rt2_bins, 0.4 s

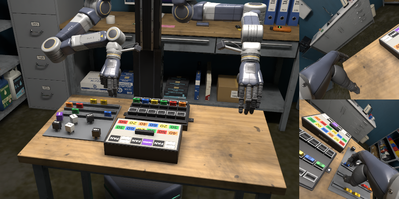R 397 -45 992, 0 1 -100, 100 2 0, 34, tips 14 22 124, 24 71 126, 7 71 126, -10 40 66, -21 39 60. L 548 455 1071, 0 -1 -100, -100 -1 0, 96, tips 15 12 123, 21 -106 124, 4 -106 125, -13 -107 122, -28 -104 102. Base. Camera 1526 317 1566, -87 -16 -46, -19 98 0

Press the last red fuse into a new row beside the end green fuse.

0 134 54 126 128 128 128 165 128 128 128 128 128 128 128 128 128 128 128 128 128 128 128 128 128 128 128 128 128 0 128 128 128 128 128 128 128 128 128 128 128 128 128 128 128 128 128 128
